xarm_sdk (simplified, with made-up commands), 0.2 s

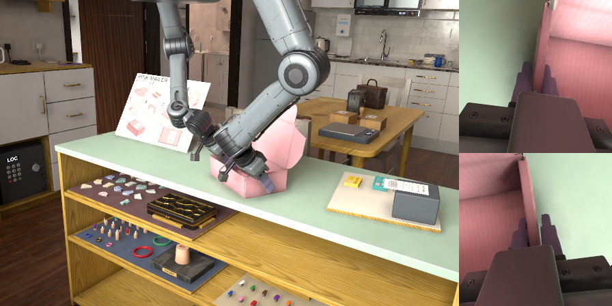R 268 -108 28, 62 -3 -78, 2 -100 5, 19. L 265 119 28, 63 4 -78, 0 -100 -4, 14. Base. Camera -425 -1088 509, 47 83 -30, 88 -48 4
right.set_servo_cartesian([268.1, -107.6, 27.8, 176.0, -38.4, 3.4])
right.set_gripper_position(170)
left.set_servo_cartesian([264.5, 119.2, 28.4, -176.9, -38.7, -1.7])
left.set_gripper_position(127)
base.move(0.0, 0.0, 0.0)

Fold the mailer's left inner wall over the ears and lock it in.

right.set_servo_cartesian([267.9, -107.5, 19.7, 175.1, -39.7, 3.6])
right.set_gripper_position(260)
left.set_servo_cartesian([264.5, 119.2, 24.2, -174.9, -39.8, -2.9])
left.set_gripper_position(34)
